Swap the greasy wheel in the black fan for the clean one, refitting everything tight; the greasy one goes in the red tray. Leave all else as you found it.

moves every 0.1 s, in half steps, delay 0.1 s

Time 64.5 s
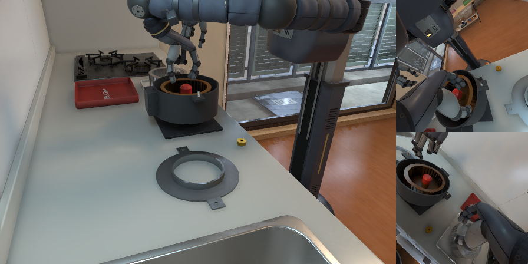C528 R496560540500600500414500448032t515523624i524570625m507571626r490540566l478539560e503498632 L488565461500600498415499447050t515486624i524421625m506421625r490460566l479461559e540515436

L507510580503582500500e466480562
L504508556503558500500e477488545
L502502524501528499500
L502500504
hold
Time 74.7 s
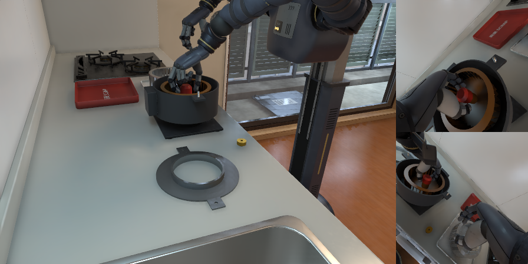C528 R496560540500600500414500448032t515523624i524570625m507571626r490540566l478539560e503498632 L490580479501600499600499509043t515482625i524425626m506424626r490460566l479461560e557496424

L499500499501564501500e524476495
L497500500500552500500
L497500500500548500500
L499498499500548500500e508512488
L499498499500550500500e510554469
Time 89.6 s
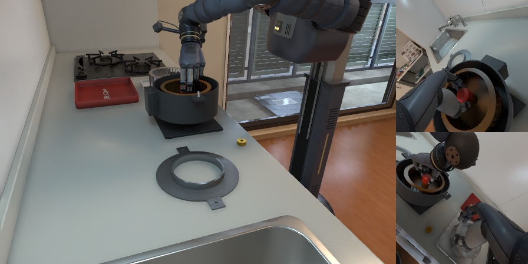C528 R496560540500600500414500448032t515523624i524570625m507571626r490540566l478539560e503497632 L490580479499600501483499599030t515476624i524431625m506431625r490457556l478458551e536506445

L499500499499436499500e485494533
L499498499499466499500
hold
hold
L499500499500504500500t502483496i499508498m500507498
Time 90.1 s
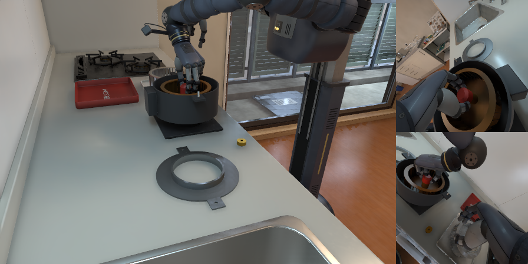C528 R496560540500600500414500448032t515523624i524570625m507571626r490540566l478539560e503498632 L490580479500600500447500585030t515476624i524431625m506432625r490457556l478458551e532507452

L499500499499510501500t501495499i500502499m500502499
L499498499500526500500t500501500i500499500m500499500
L499500499499544499500t500502500i500498500m500498500
L499500499500572500500t500503500i500497500m500497500
L500500500500598500500t500504500i500496500m500496500e526468467
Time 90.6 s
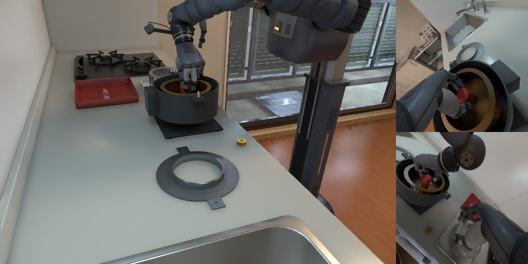C528 R496560540500600500414500448032t515523624i524570625m507571626r490540566l478539560e503498632 L489580479500600500469500595035t516479624i524429625m506429625r490457556l478458551e533506450

L503498500500610500500m500496500r500502504l500501501
L503498500500610500500t500502500r500501504l501502505
L501500499500610500500i499499500m500499500r500500505l500501504e552478436
L501500499500610500500t499500500r500501505l500501503
L500500500500612500500r500501505l500500502e567490429
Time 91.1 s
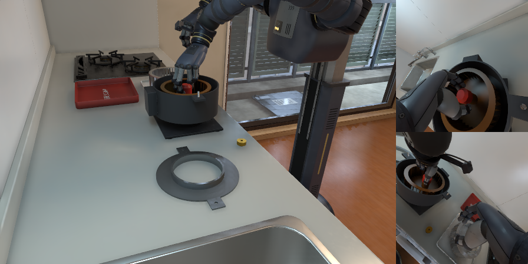C528 R496560540500600500414500448032t515523624i524570625m507571626r490540566l478539560e503498632 L490580479500600500563500578042t516482624i524425625m506424625r490458561l478460555e543499438

L500500500500610500500r500501503
L501500499501608501500r500500502l501500502e572504436
L501498499501604501500
L499498499501586501500l500500502e544494470
L499500499500564500500l500500502e522480494
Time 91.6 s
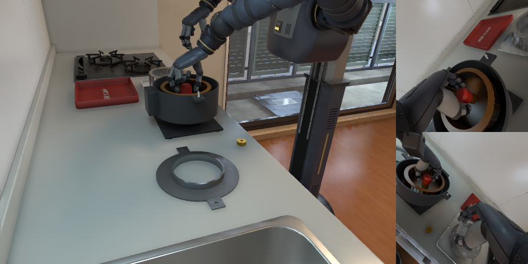C528 R496560540500600500414500448032t515523624i524570625m507571626r490540566l478539560e503498632 L490580479500600499600500490043t515482624i523425625m506424625r490460566l479461558e560498421

L499500499501554499500
L497500500501552499500
L496498499501550501500e508522486
L499500499500552503500
L500502497500552500500
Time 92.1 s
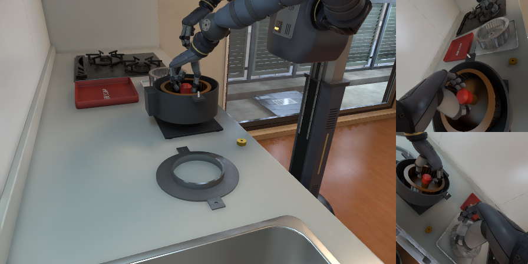C528 R496560540500600500414500448032t515523624i524570625m507571626r490540566l478539560e503498632 L490580479500600500580500440043t515482624i523425625m506424625r490460566l478461559e565499418

L501500499500554500500
L500500500500560500500
L501500501500572500500
L500500500500584500500e466554512
L500500500500596500500
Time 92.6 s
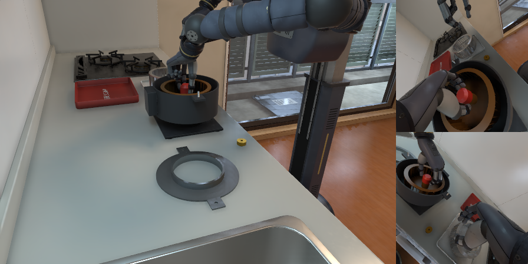C528 R496560540500600500414500448032t515523624i524570625m507571626r490540566l478539560e503498632 L490580479500600500540500408043t515482624i523425625m506424625r490460566l478461559e563512415

L499500501500606500500e433530547
L500500503500610500500
L499500501500612500500e423512573
L500502500500612500500
L501500499497612500500
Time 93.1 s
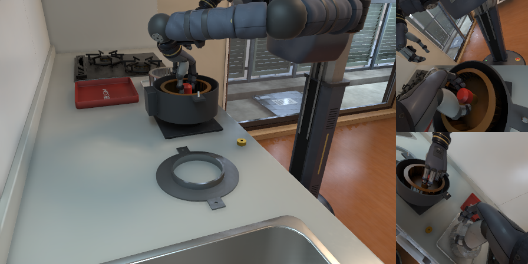C528 R496560540500600500414500448032t515523624i524570625m507571626r490540566l478539560e503497632 L490580479500600501447501415043t515482624i523425625m506424625r490460566l478461559e546521428

L501500499497612500500e444494579
L500500500497612500500
L500498500497594500500
L499500499496572502500e483484536
L500500497496542502500
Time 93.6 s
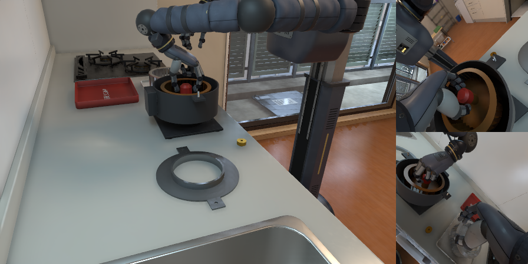C528 R496560540500600500414500448032t515523624i524570625m507571626r490540566l478539560e503497632 L490580479501600501400501492043t515482624i523425625m506424625r490460566l478461559e533521446

hold
L501500499500504500500
hold
hold
L500500500499498501500t500497500i500502500m500503500
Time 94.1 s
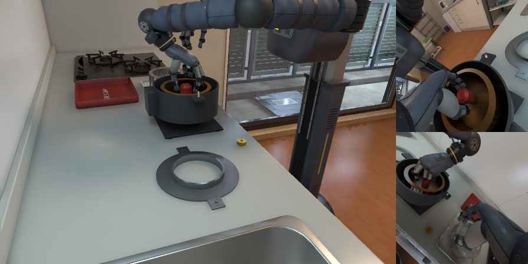C528 R496560540500600500414500448032t515523624i524570625m507571626r490540566l478539560e503497632 L490580479500600500400500506043t515482624i523425625m506424625r490460566l478461559e532519449

L500500500499496501500t500495500i500504500m500505500
L500500500500494500500t500495500m500505500
L500500500500492500500t500496500i500504500m500505500
L501500499500482500500t500501500i500504500
L501500499500464500500t501500500i500501501m500501500
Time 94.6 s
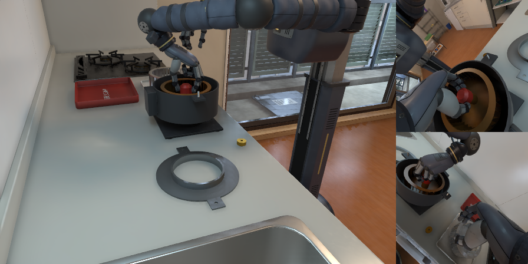C528 R496560540500600500414500448032t515523624i524570625m507571626r490540566l478539560e503497632 L490580479500600500400500500034t514478625i523429625m506430626r490460566l478461559e532519448

L500500500500432500500t501490498i500502499m500504498r500500499l501500499
L499500499500404500500t502479495i499506498m500508497r500500497l501500497e534508447
L500500497500390500500t503474493i499510497m500511496
L501498499501388501500r500500497l501500497e560496419
L503496500501388501500i499511498m499512496r500500497
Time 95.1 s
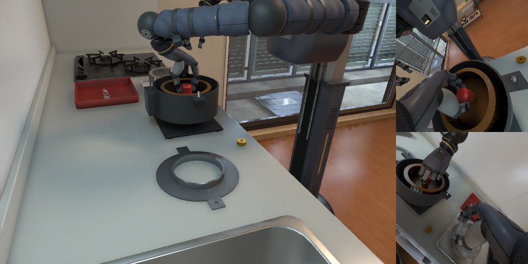C528 R496560540500600500414500448032t515523624i524570625m507571626r490540566l478539560e503498632 L489580479500600499427499432030t514476624i524430625m506431625r490460563l479461557e538521438

L503496500501386501500l500500498e575486420
L503498500501386501500r500500497l500500498
L503498500501388501500
L503496500501398501500t505477493i498511497r500499497l500499498e568462454
L501496501501408501500
